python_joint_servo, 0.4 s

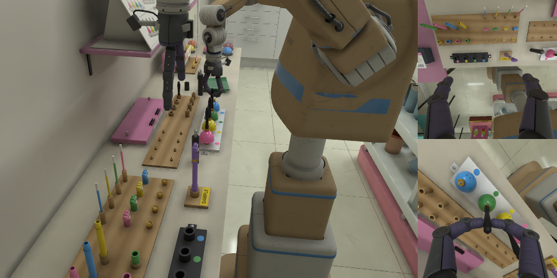R joints 88 60 -110 113 -70 -9 8, 313 -376 127, 0 0 -100, -69 72 0, 8, tips 0 -13 129, 0 12 130. L joints 134 30 -106 110 -84 38 -103, 342 225 409, 0 0 -100, 0 -100 0, 126, tips 0 75 146, 0 -74 147. Torso joints 626. Base. Camera 216 854 677, 7 -85 -52, -99 -10 3
right.servo_j([1.543, 1.044, -1.922, 1.974, -1.223, -0.159, 0.139])
right.gripper.move(0.008)
right.move_thumb(0.000, -0.013, 0.129)
right.move_index(0.000, 0.012, 0.130)
left.servo_j([2.346, 0.518, -1.848, 1.926, -1.464, 0.662, -1.792])
left.gripper.move(0.126)
left.move_thumb(0.000, 0.075, 0.146)
left.move_index(0.000, -0.074, 0.147)
torso.move(0.626)
base.move(0.000, 0.000, 0.000)

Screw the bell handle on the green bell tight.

right.servo_j([1.511, 1.054, -1.873, 1.973, -1.246, -0.167, 1.028])
right.gripper.move(0.000)
right.move_thumb(0.000, -0.006, 0.126)
right.move_index(0.000, 0.000, 0.123)
left.servo_j([2.348, 0.517, -1.848, 1.924, -1.465, 0.664, -1.794])
